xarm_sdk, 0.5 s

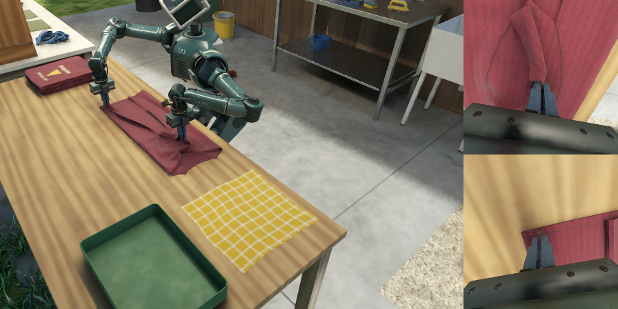R 499 -69 29, 1 -1 -100, -97 -23 0, 4. L 260 386 43, -1 0 -100, -97 -23 1, 4. Base. Camera 618 1587 926, -35 -70 -62, -90 44 0
right.set_servo_cartesian([499.4, -68.9, 28.5, -179.7, -0.7, -76.8])
right.set_gripper_position(31)
left.set_servo_cartesian([259.7, 385.9, 43.4, 179.5, 0.0, -76.9])
left.set_gripper_position(30)
base.move(0.0, 0.0, 0.0)

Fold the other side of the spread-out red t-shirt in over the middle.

right.set_servo_cartesian([498.6, -69.2, 25.2, -179.8, -0.7, -76.8])
right.set_gripper_position(46)
left.set_servo_cartesian([256.7, 384.5, 32.7, 179.5, 0.0, -76.9])
left.set_gripper_position(44)
